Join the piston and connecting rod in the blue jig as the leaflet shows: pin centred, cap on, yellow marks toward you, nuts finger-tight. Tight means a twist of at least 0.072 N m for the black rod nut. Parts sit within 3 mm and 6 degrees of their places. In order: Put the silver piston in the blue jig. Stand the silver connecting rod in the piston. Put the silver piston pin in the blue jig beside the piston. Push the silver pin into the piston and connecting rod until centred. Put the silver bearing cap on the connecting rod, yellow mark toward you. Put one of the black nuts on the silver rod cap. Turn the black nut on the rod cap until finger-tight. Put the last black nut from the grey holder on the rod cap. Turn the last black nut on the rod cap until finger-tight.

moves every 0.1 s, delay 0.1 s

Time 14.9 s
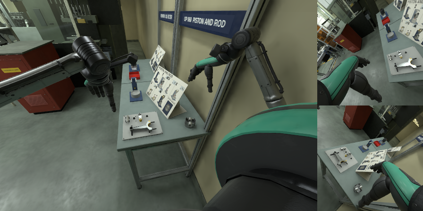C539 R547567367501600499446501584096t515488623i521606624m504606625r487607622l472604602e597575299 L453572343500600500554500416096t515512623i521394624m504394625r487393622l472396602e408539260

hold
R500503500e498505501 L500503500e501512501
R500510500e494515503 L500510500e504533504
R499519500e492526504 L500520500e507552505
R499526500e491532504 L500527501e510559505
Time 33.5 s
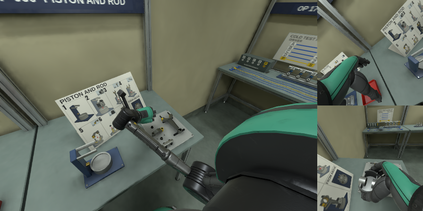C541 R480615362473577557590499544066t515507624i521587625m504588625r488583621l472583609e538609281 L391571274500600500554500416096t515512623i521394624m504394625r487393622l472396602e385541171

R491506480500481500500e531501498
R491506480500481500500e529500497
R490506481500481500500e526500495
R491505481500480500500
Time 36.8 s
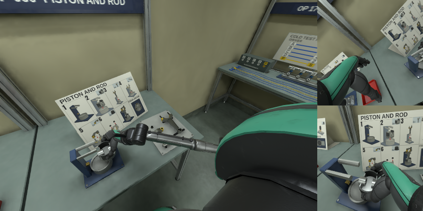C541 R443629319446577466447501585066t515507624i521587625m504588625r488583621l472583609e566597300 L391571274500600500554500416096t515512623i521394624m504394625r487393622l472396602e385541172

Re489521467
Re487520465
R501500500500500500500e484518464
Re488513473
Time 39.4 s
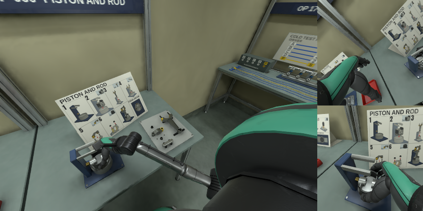C541 R437631311449579466447501585071t515504624i521589625m504590625r487584621l472584609e554610277 L391571274500600500554500416096t515512623i521394624m504394625r487393622l472396602e385541172

Rt500491500i500508500m500508500r500511500l501508499
Rt500488500i500509501m500513500r500513500l500512496
Rt500487498i500513499m500513500r500518500l500514494
Rl499511495
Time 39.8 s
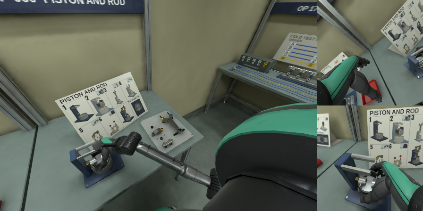C541 R437631311449579466447502585088t515495624i521598626m504598626r487595622l473593608e554610277 L391571274500600500554500416096t515512623i521394624m504394625r487393622l472396602e385541172

Rt500496499l500505498
Rl500502499
Rl500501499
hold
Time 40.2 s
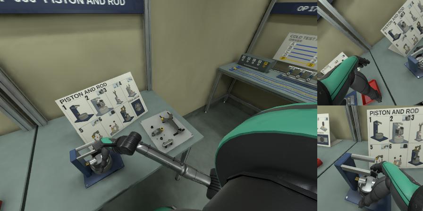C541 R437631311449579466447502585096t515487623i521604625m504606626r487607622l472603603e554610277 L391571274500600500554500416096t515512623i521394624m504394625r487393622l472396602e385541172

hold
Rl500499501
hold
Rl500499501
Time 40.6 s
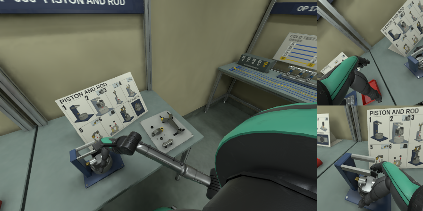C541 R437631311449579466447502585096t515487623i521604625m504606625r487607622l472604602e554610277 L391571274500600500554500416096t515512623i521394624m504394625r487393622l472396602e385541172

Rl500501500
hold
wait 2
R506495504
R516486510
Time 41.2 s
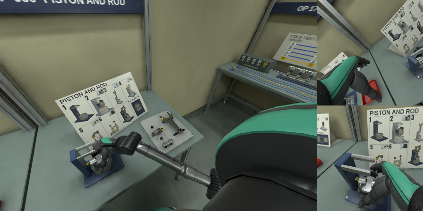C541 R437631311449579466447502585096t515487623i521604625m504606625r487607622l472603603e554610277 L391571274500600500554500416096t515512623i521394624m504394625r487393622l472396602e385541172

R525480516
R528479519
R530484521499505497500
R531489524498511494500
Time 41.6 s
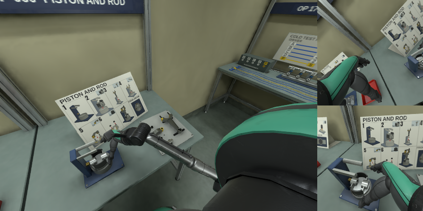C541 R447624317449579466447502585096t515487623i521604625m504606625r487607622l472603603e560608281 L391571274500600500554500416096t515512623i521394624m504394625r487393622l472396602e385541172

R531494526498516492500
R531496527498518491500
R532497527498519490500
R532497527498519491500
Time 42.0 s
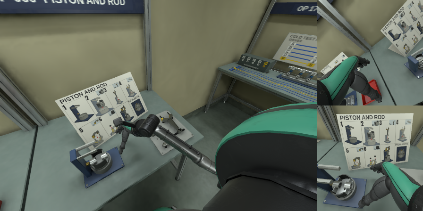C541 R459622328451584475467509594096t515487623i521604625m504606625r487607622l472603603e564607281 L391571274500600500554500416096t515512623i521394624m504394625r487393622l472396602e385541172

R532498528498519491500
R532498528498518490500
R532497528499518490500
R532497528499518490500
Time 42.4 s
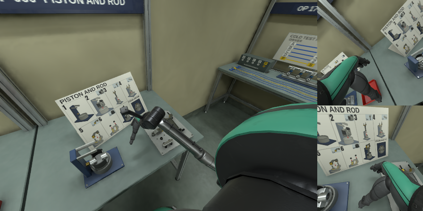C541 R473621339457589485493514599096t515487623i521604625m504606625r487607622l472603603e564606282 L391571274500600500554500416096t515512623i521394624m504394625r487393622l472396602e385541172

R532498529498519490500
R531498529498519490500
R531498528498519491500
R531497528499518491500e496494516
